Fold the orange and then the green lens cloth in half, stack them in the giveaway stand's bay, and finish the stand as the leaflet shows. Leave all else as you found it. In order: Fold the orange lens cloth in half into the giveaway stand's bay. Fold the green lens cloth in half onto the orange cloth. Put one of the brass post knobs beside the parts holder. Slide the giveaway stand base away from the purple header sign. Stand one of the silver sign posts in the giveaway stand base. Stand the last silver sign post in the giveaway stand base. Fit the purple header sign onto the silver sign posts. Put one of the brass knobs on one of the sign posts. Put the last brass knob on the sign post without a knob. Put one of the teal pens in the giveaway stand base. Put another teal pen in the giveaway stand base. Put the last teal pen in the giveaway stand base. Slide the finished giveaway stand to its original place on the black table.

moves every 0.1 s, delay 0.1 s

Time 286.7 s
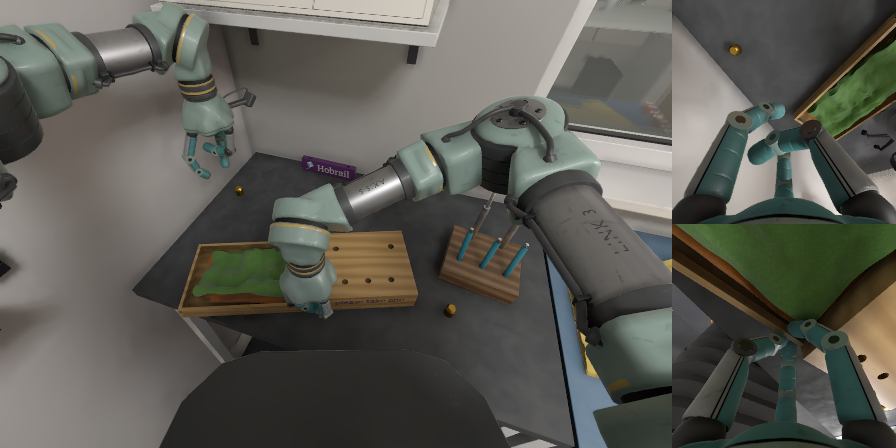C547 R491632319500600501598500518000t500499646i515504648m499507642e555548326 L443595383500600499594500467035t500472603i507496647m464480646e415530317 E499547

hold
R498499491
hold
hold
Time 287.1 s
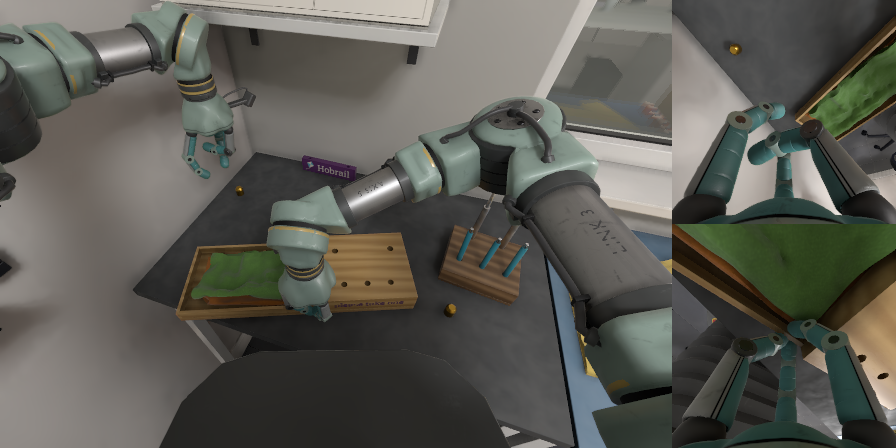C547 R490632318500600501598500518000t500499646i515504648m498507642e555548327 L443595383500600500594500467035t500472602i507496647m464480646e415530317 E499547

R500499496t500529476m528479471
R502499499t500520484i465484473m521484481
R503499501t500498495i485495490m502495496
R504499503t500480500i503506498m485505503
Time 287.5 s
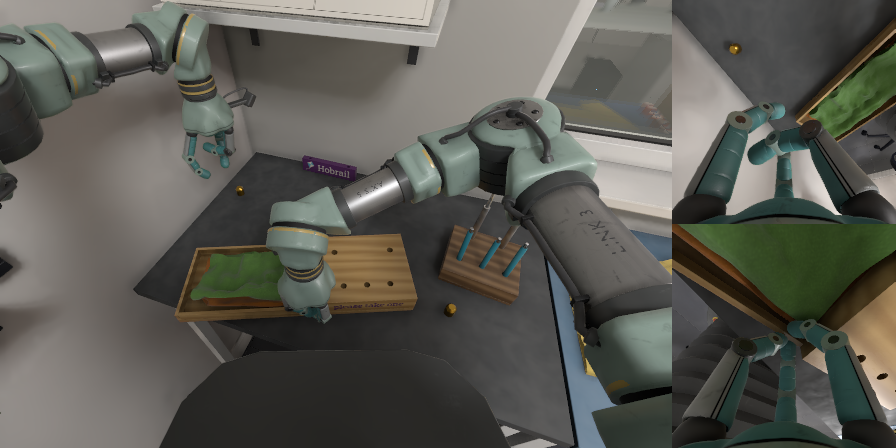C547 R488632315500600500598500519000t500498646i515504648m498507642e553547325 L441594381500600500594500467035t500472603i507496647m464480646e414530315 E499547

Rt500481501i507508499m482507504
Rt500480502i508510500m483507505
R503497502t500485502i508510501
R503495501t500490501i506510501
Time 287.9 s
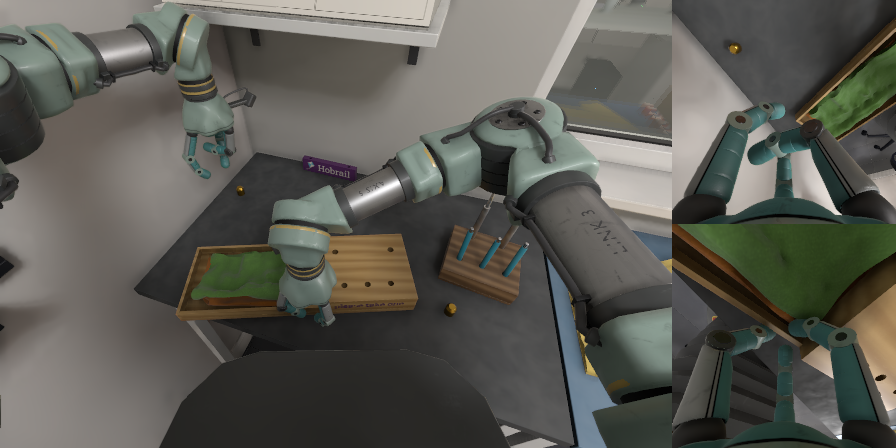C547 R489632316500600500598500519025t500479646i519505645m483511645e554548325 L441594381500600500594500467035t500472603i507496647m464480646e414530316 E499547

R503486500t500496501i505510502
R503477500t500506498i493503499m506496498
R503466499t500518494i479494492m518489491
R503460499t500528487i467485480m530482480
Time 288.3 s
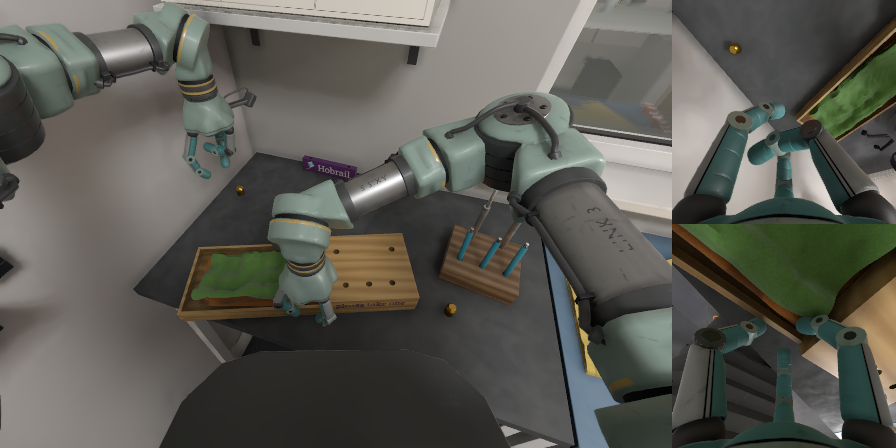C547 R489629316500600500598500519036t500471647i524510646m480512646e555545325 L441594381500600500594500467035t500472602i507496647m464480646e414530315 E499547

R501463498t500525487i470483479m528484479
R501472499t500489506i514508508m484509508
R500483499i515511509m484512509
hold
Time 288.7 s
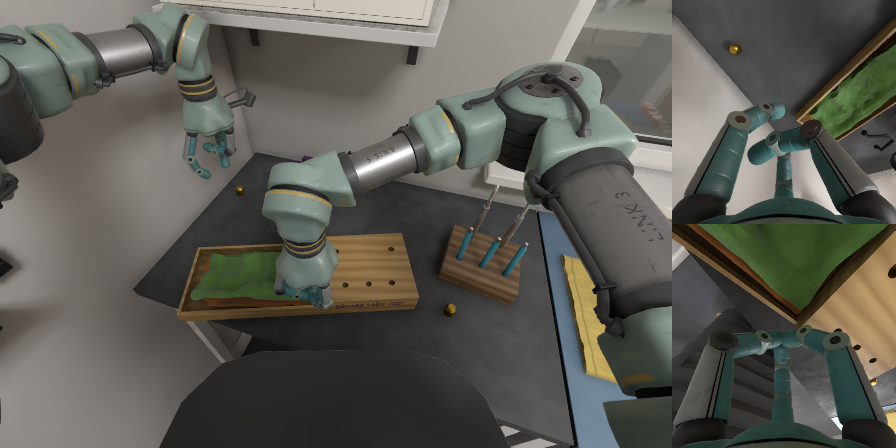C547 R489617316499600500598501519000t500489640i506502639m494501639e556537324 L441594381500600500594500467035t500472603i507496647m464480646e414530315 E499547

hold
R501498499
hold
hold
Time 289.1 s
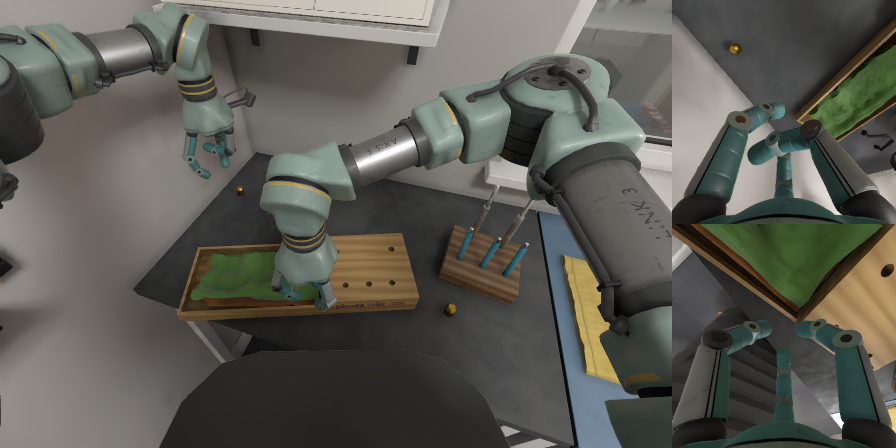C547 R489615316500600500598500519032t500476647i520512647m480512647e556536324 L441594381500600500594500467035t500472602i507496647m464480646e414530315 E499547

R488499502501500503500
R473499506501500506500
R456499510500500510500
R445498512500500513500
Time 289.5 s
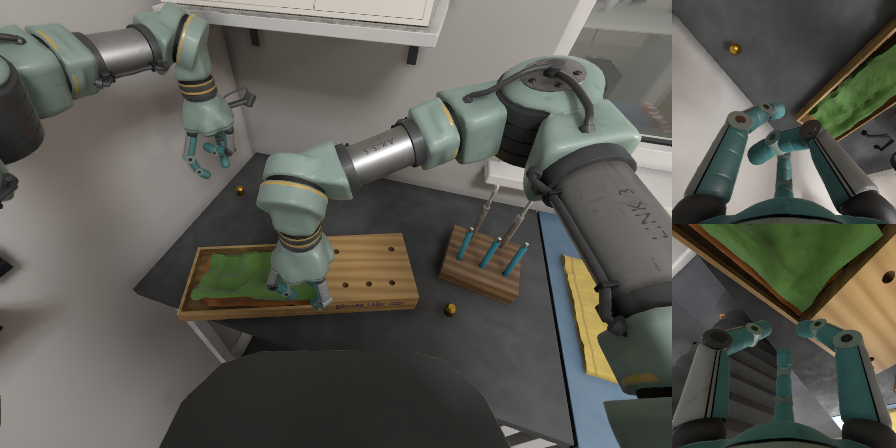C547 R486615317497600500598503519032t500476647i521512647m479512647e554537324 L441594381500600500594500467035t500472603i507496647m464480646e414530315 E499547

R438498514500500515500
R436498515501499516500
R435498515501499516500
R436499514501500516500
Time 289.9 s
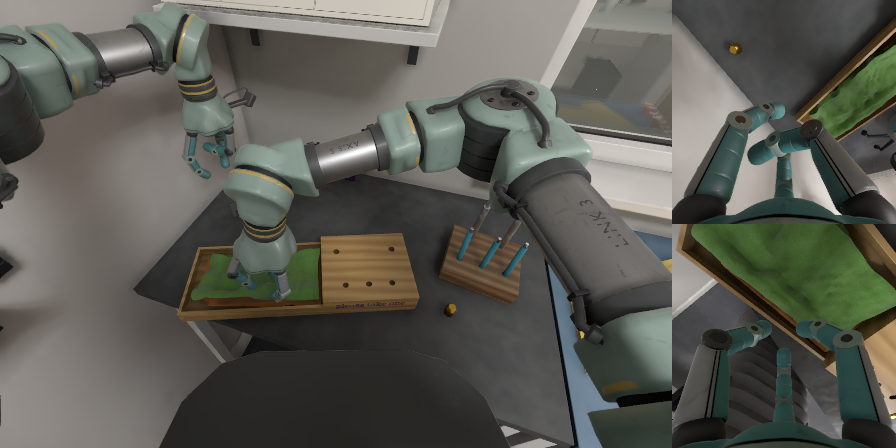C547 R466615322482598500597517519032t500476647i521512647m479512647e545543324 L441594381500600500594500467035t500472602i507496647m464480646e414530315 E499547

R438500513501500516500
R443504512501500514500
R456512508501500510500
R471521504501500506500
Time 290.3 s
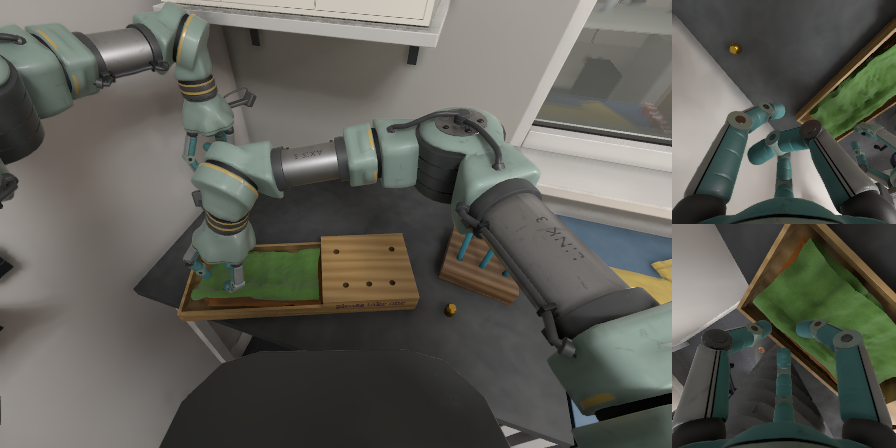C547 R445616327466594500592533519032t500476647i521512647m479512647e535550323 L441594381500600500594500467035t500472603i507496647m464480646e414530315 E499547

R485527501
R494528500
R499524499
R501519499
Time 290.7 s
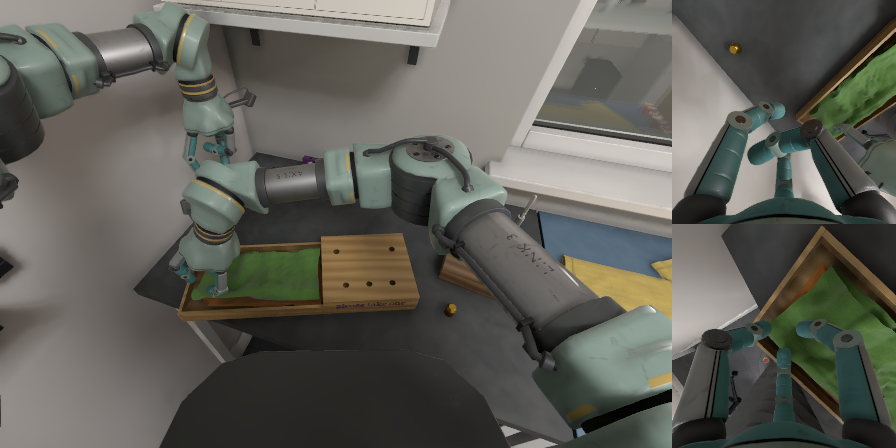C547 R437623328461592501591538520032t500476647i521512647m479512647e529558321 L441594381500600500594500467035t500472603i507496647m464480646e414530315 E499547

hold
R501503499
R501489499
R502478499
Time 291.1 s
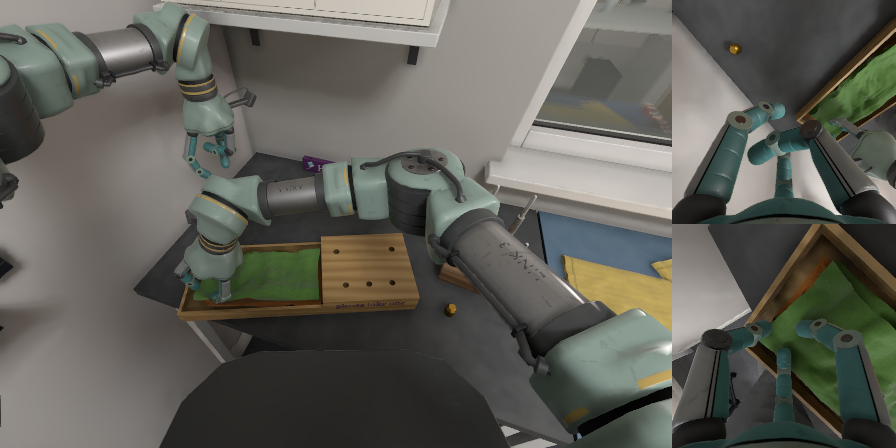C547 R437629328461592501590538520032t500476647i521512647m479512647e529561320 L441594381500600500594500467035t500472602i507496647m464480646e414530315 E499547

R509469499
R516467499
R521470499
R522476500
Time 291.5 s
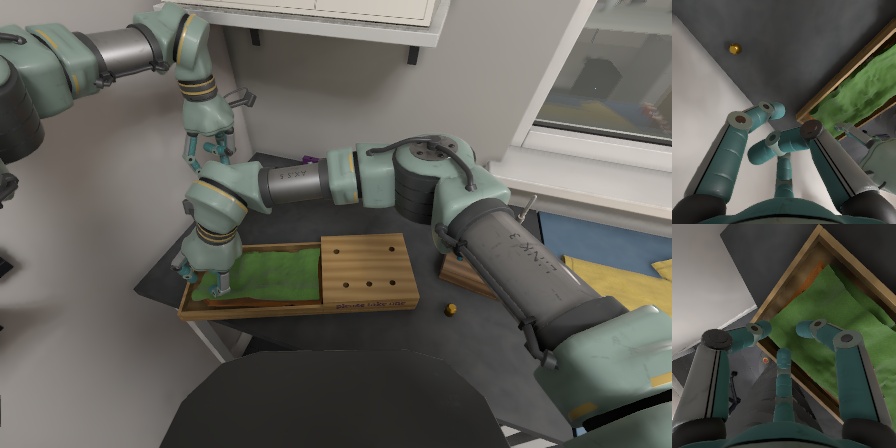C547 R439621328461592501590538520032t500476647i521512647m479512647e531556322 L441594381500600500594500467035t500472603i507496647m464480646e414530315 E499547

R516485499
R509492499
R504496499
hold
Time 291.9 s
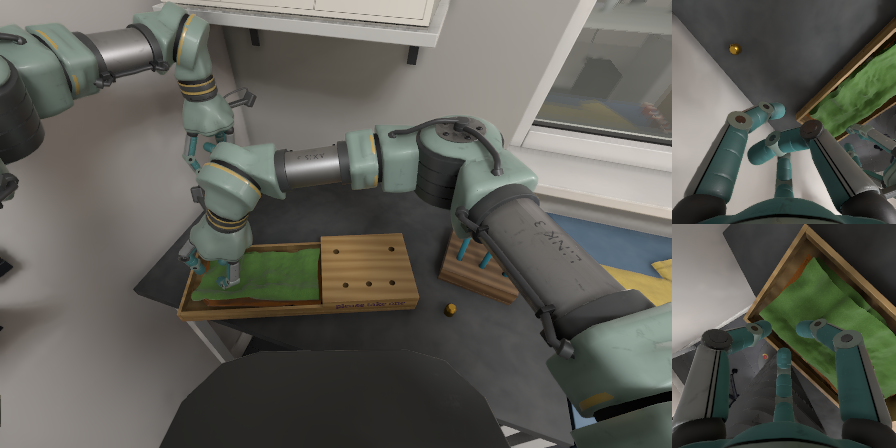C547 R444615328461592501590538520032t500476647i521512647m479512647e537552323 L441594381500600500594500467035t500472602i507496647m464480646e414530315 E499547

hold
hold
R505492498t500494500i505503500m495503500 L503493497500497501500t500528533i515491500m514508500
R511484497500501499500 L506488495500494501500t500551542i519489500m510505500
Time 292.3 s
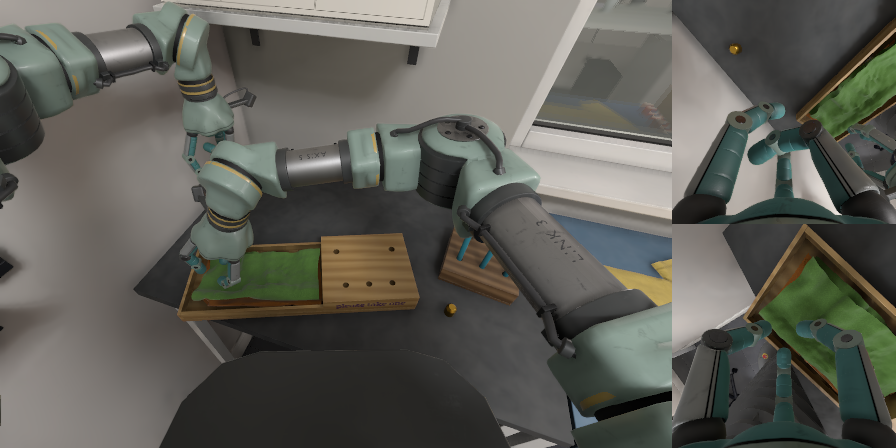C547 R445615328461592501590538520032t500476647i521512647m479512647e537551323 L441594381500600500594500467035t500472603i507496647m464480646e414530315 E499547

R522472496500502498500 L512480490500486500500t500549536i517490500
R534464494499503497500 L517477486500479500500t500533515
R546461493499503496500 L523479481500471500500t500516505
R554463491499504496500 L527484478500465500500
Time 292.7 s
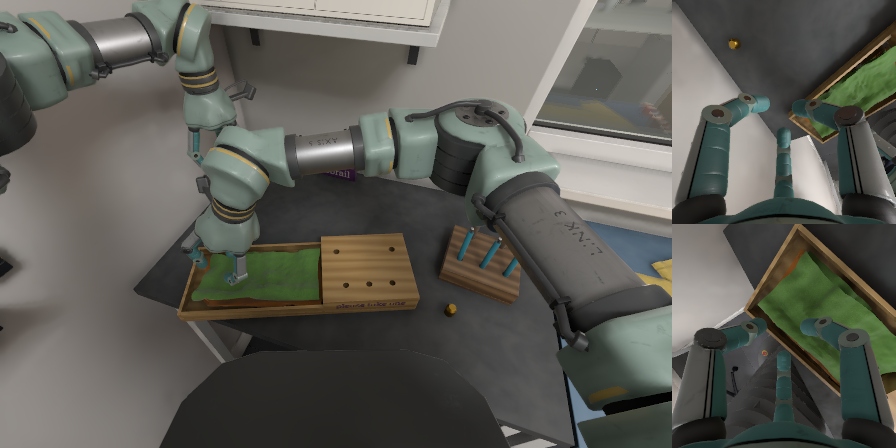C547 R450608328463593502591536518043t500470647i525515647m475515647e542546324 L444590379500600500598500479038t500522645i524486647m474485647e414527314 E499547

R559467491499504495500e549476499 L530490475500461500500
R561470491499504495500 L532493475500458500500
R562471491498504494500 L533494474500457500500
R562471490498505494500 L533495474500456500500
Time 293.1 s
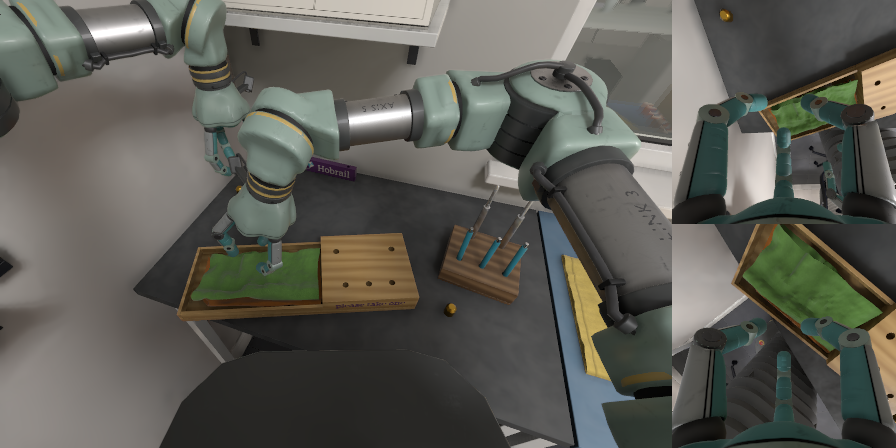C547 R468597325467594502594532513044t500470647i526515647m474515647e557536324 L452586372500600500598500521044t500530647i526485647m474484647e413524313 E499547

R564472489498505494500 L533496474500456500500
R566474489499505494500 L532496474500457500500
R567477490499505494500 L532497474500457500500e507506505
R567481490499505494500 L532497474500457500500
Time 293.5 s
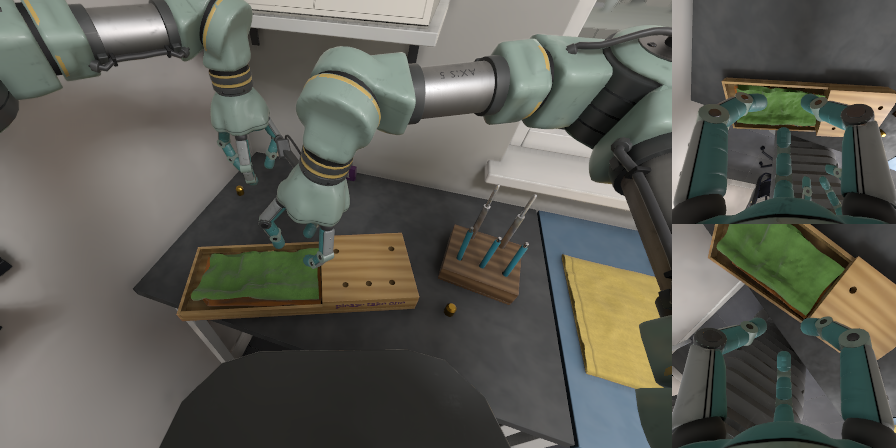C547 R489590324473596503596526507044t500470647i526515647m474515647e575530321 L463586366500600500577500564044t500530647i526485647m474484647e414524315 E499547

R566485490498505494500 L532498474500456500500
R566489490498505494500 L532498474500456500500
R566491490498505494500 L532499474500456500500
R567492489499505493500 L532499474500457500500
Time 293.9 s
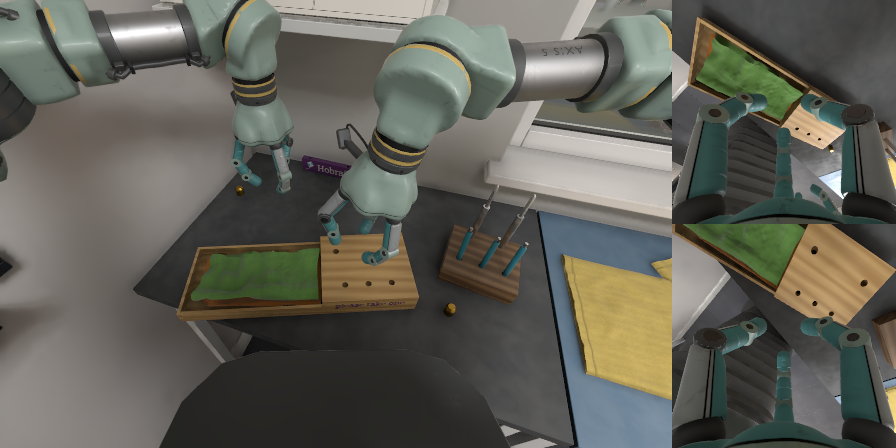C547 R511584321480598503598520501044t500470647i526515647m474515647e593525313 L473586357500600500538500593044t500530647i526485647m474485647e416526317 E499547

R568492489499505493500 L532498475500457500500
R569492489499505493500 L531498475500457500500
R569492489498506494500 L531498475500457500500
R568492489498506494500 L531499475500457500500
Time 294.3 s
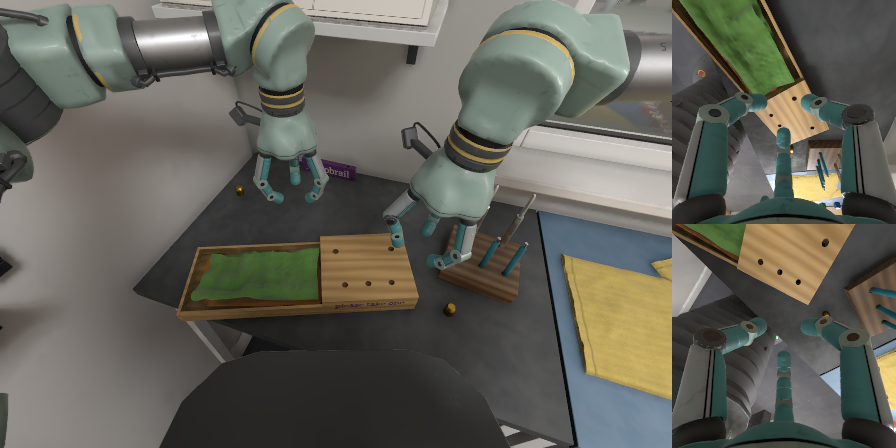C547 R533582318487599502599514495044t500470647i526515647m474515647e610524301 L484586349500600500490500600044t500530647i526485647m474485647e420527319 E499547

R566492490498505494500 L531498475500456500500
R564493490499505493500 L531499474500456500500
R563493490499505493500 L530499475500458499500
R559493490499505494500 L528499476500461499500
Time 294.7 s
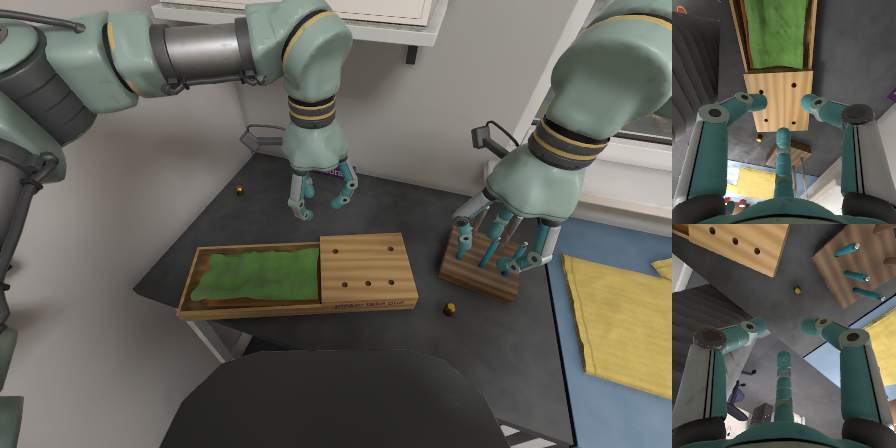C547 R556580315493600501599507489044t500470647i526515647m474515647e624525286 L494585342499600500444499583044t500530647i526485647m474485647e427529321 E499547

R549494492499504495500 L522498481500468500500
R536495494499503496500 L516498486500476500500
R520496496 L508499492500486500500
L503499496
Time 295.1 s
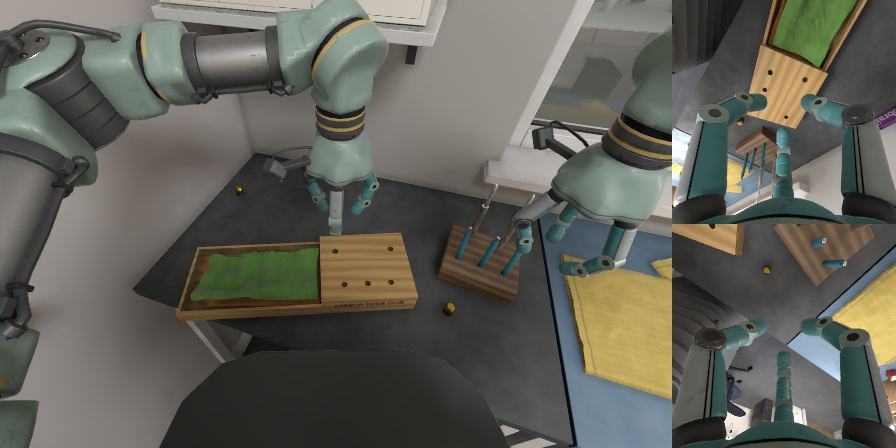C547 R573577311498600500599502485044t500470647i526515647m474515647e633526273 L502584334499600500417499556044t500530647i526485647m474484647e433530321 E499547

hold
hold
hold
R500499498
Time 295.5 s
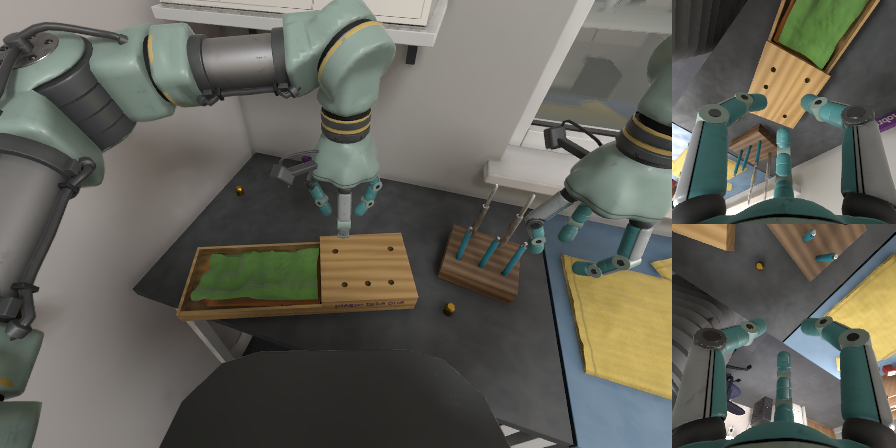C547 R576577311500600500599500484044t500470647i526515647m474515647e633526272 L503584333499600500414500551044t500530647i526485647m474484647e434530321 E499547

hold
L498499499
L497499499
hold
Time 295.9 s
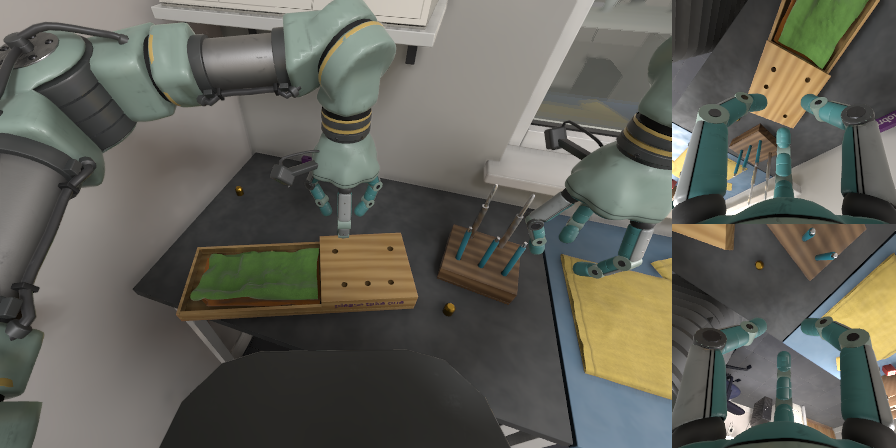C547 R576577311500600500599500484044t500470647i526515647m474515647e634526272 L503584333499600500414500551044t500530647i526485647m474484647e434530321 E499547

hold
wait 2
E508502
E531507
E558513
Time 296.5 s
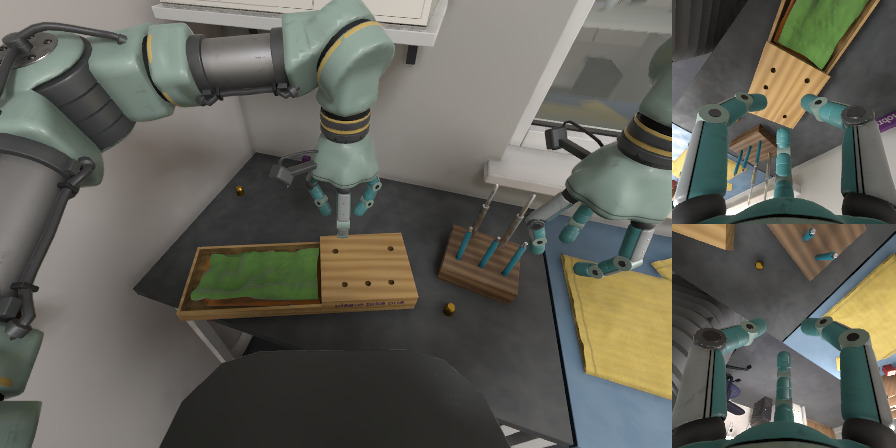C547 R576577311500600500599500484044t500470647i526515647m474515647e634526271 L503584333499600500414500551044t500530647i526485647m474484647e434530321 E500547

E575517
E571516
E547511
hold
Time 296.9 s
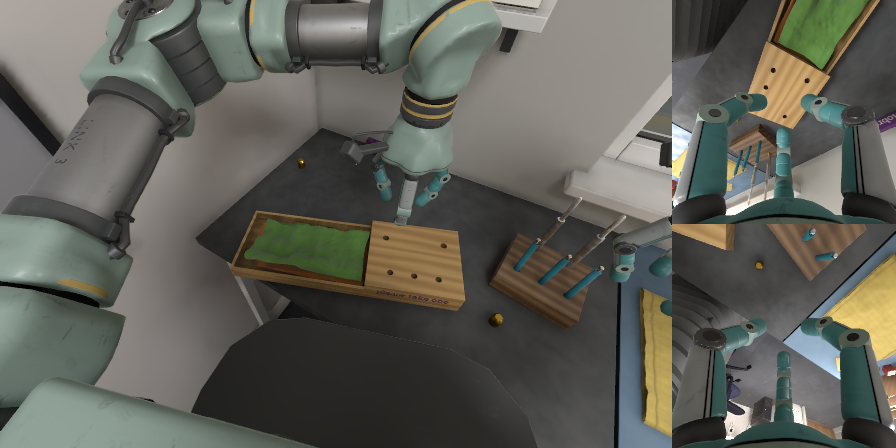C551 R593577293500600500593500462044t500470647i526515647m474515647e640526242 L526584331499600500427500569044t500530647i526485647m474484647e456530335 E515551

hold
hold
hold
hold
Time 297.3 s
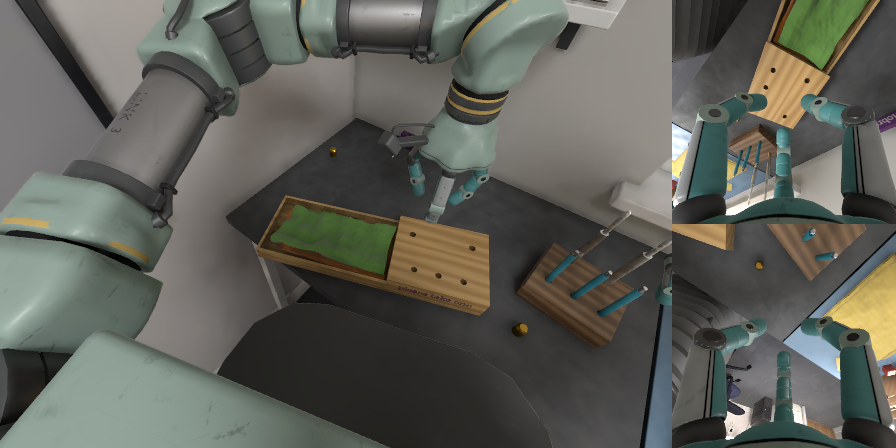C552 R598577283500600500587500451044t500470647i526515647m474515647e638526226 L536584329499600500436500577044t500530647i526485647m474484647e468531341 E519552

hold
B500499499
B501496490
B502491474
B503484458
B504479445
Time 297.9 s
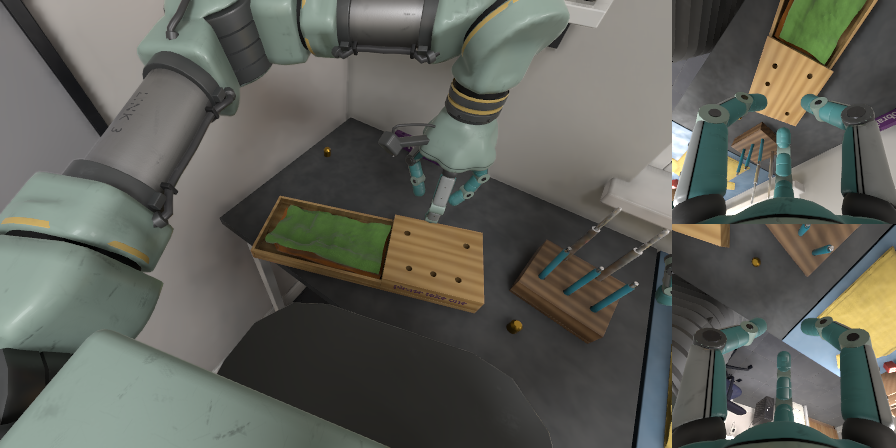C553 R599577281500600500587500450044t500470647i526515647m474515647e640526224 L539584328500600500437500578044t500530647i526485647m474485647e471531341 E519552

R503500498 B505475436
B505474431
B505474433
B505477439
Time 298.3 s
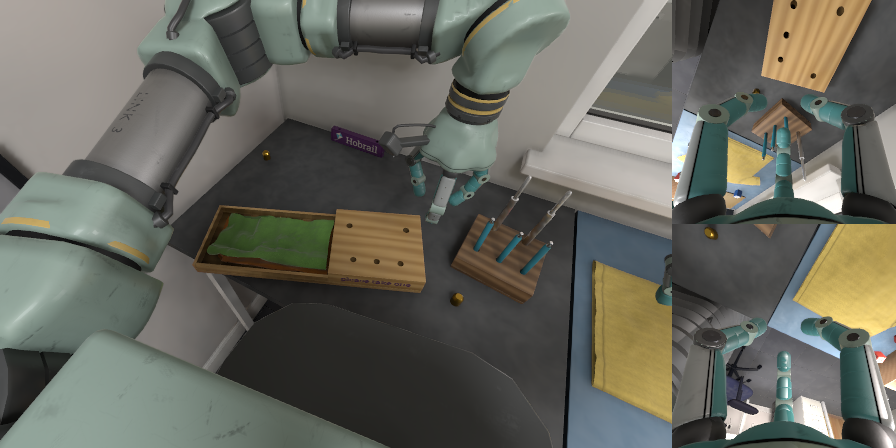C552 R603577281500600500587500450044t500470647i526515647m474515647e642527224 L542584328499600500437500578044t500530647i526485647m474485647e473531341 E519552

B504481449
B502486462
B501493479
hold
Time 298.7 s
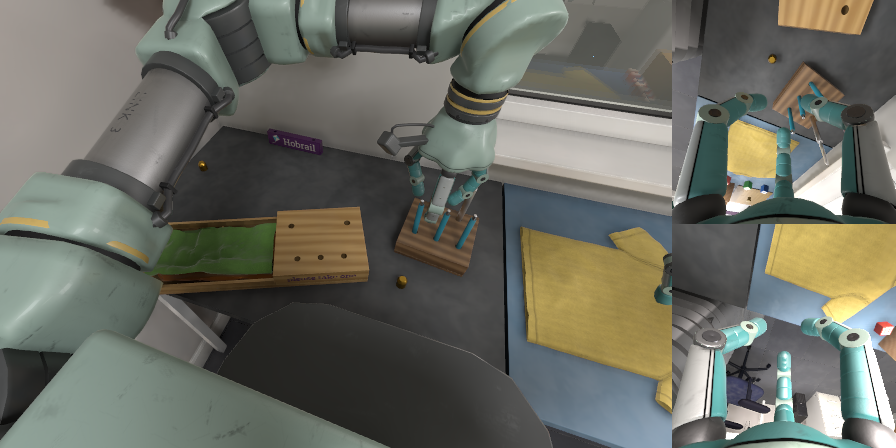C552 R601580279499600500587501450044t500470647i526515647m474515647e641529222 L541587325499600500437499578044t500530647i526485647m474485647e471533339 E519552

hold
hold
hold
hold
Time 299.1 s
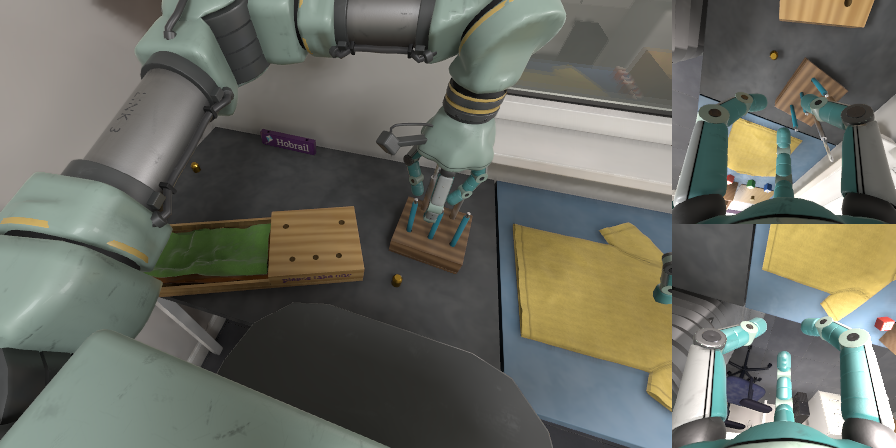C552 R600579280500600500587500451044t500470647i526515647m474515647e642529224 L539587326500600500436500577044t500530647i526485647m474485647e471533339 E519552

hold
hold
hold
hold
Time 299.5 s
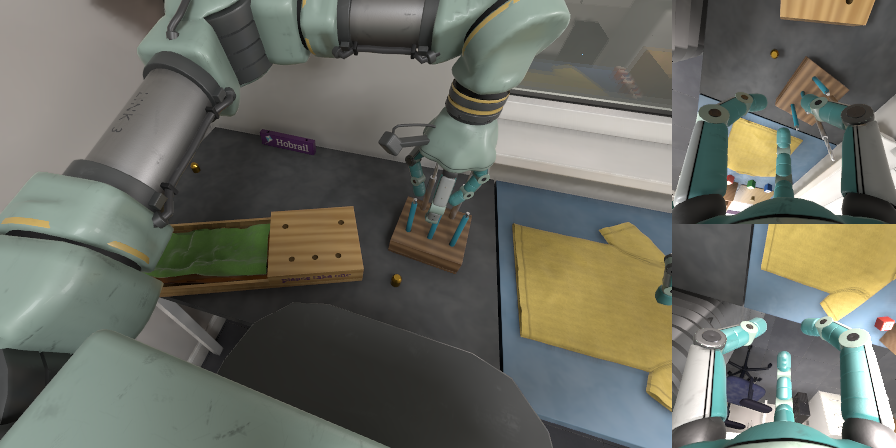C552 R601580280500600500587500451044t500470647i526515647m474515647e641529223 L540587326499600500437499577044t500530647i526485647m474485647e471533339 E519552

hold
hold
hold
L501499506500499500500t500496499i496502499m503502499
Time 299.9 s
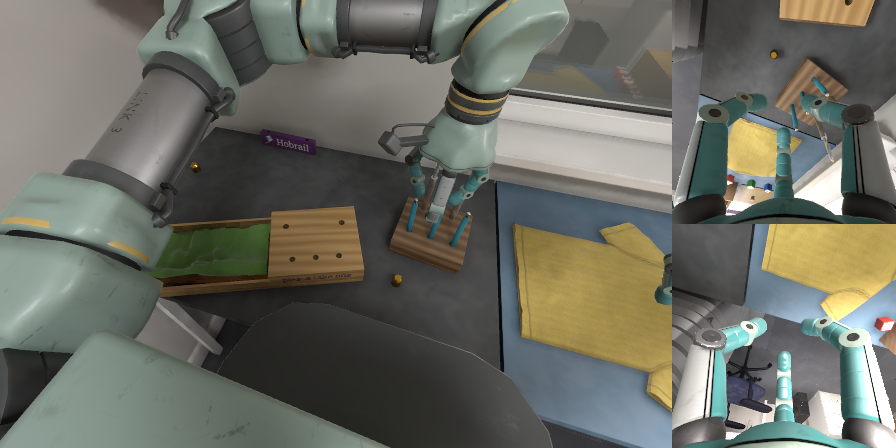C552 R601580280500600500587500451044t500470647i526515647m474515647e642529223 L540587326500600500437500577044t500530647i526485647m474485647e471533339 E519552

L503499515500498500500t500487496i485508494m514509495
L508499529500496500500t500496499i496502499m503503499
L513498542500494500500t500489496i486508494m514508494
L517498552500493499500t500505502i506497503m495497503
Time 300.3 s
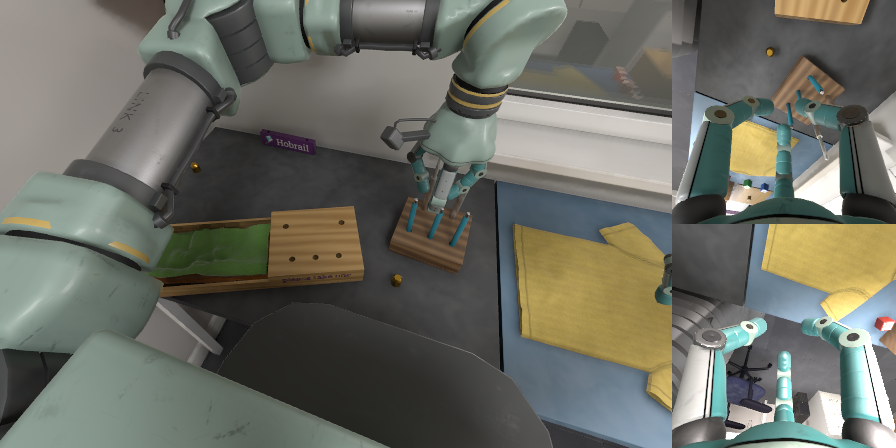C552 R601580280500600500587500451044t500470647i526515647m474515647e641529223 L541587330499600500435500576025t500521645i517490644m482490644e472533339 E519552

L518499557500492499500
L518499557501492499500
L517499554501492500500
L513498544501494500500
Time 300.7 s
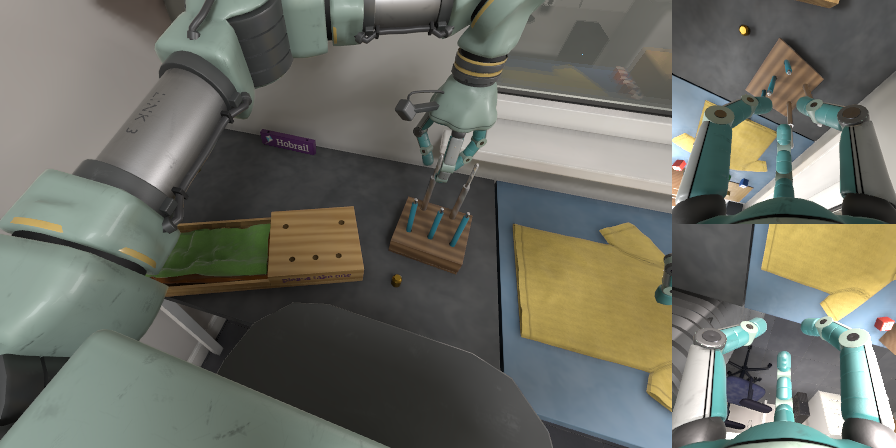C552 R601580280500600500587500451044t500470647i526515647m474515647e641529223 L547587348500600499429500570034t500525646i521488646m479488646e478533337 E519552

L509498532501495499500
L505498518
hold
hold
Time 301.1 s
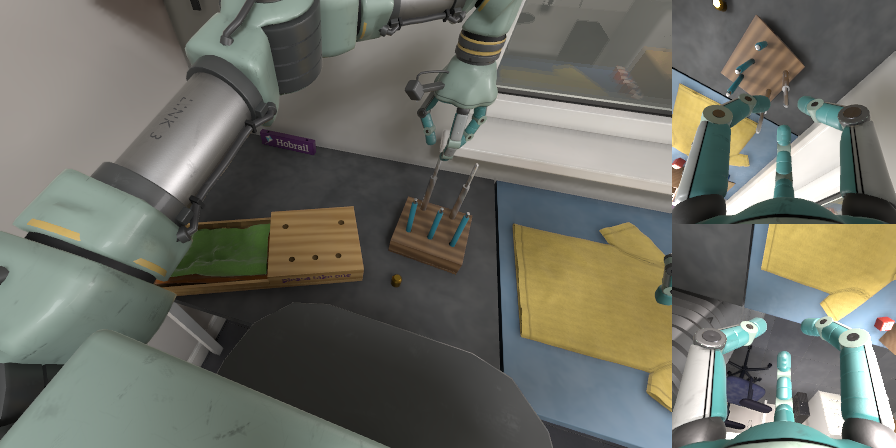C552 R601580280500600500587500451044t500470647i526515647m474515647e641529223 L551587360500600499424500566036t500526647i523487647m477487647e486533334 E519552

hold
hold
L498505499
L498513499
L497526499
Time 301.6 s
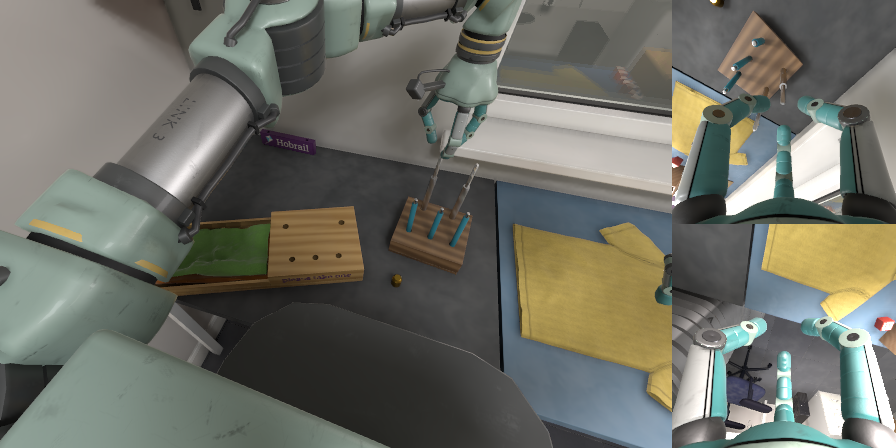C552 R601580280500600500587500451044t500470647i526515647m474515647e641529223 L552587361500600500424500565036t500526647i523487647m477487647e486533334 E519552

L497537499500500501500
L497546499
L498550499
L498548499
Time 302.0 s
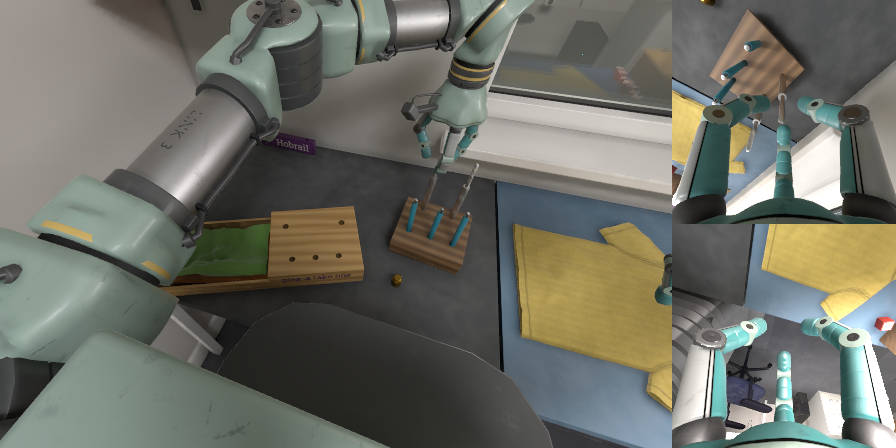C552 R601580280500600500587500451044t500470647i526515647m474515647e641529223 L551598361499600500424500565036t500526647i523487647m477487647e486540335 E519552

L498542499
L498531499
L498520499
L499510499
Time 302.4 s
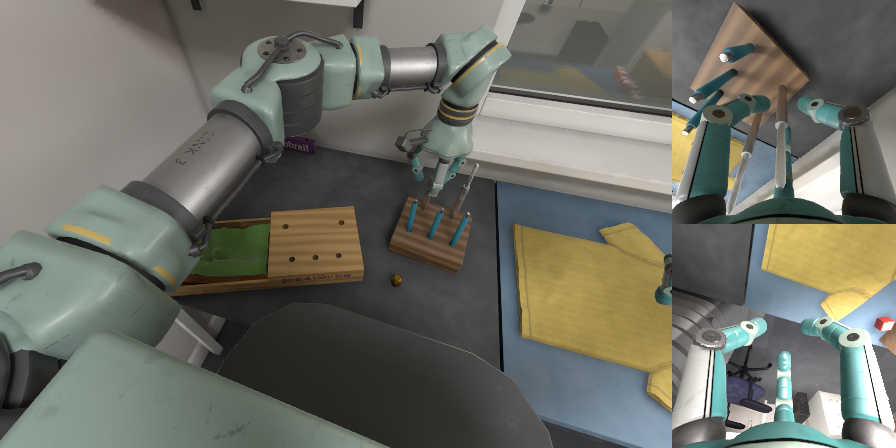C552 R601580280500600500587500451044t500470647i526515647m474515647e641529223 L551613361499600500424499565036t500526647i523487647m477487647e485549336 E519552

hold
hold
hold
hold
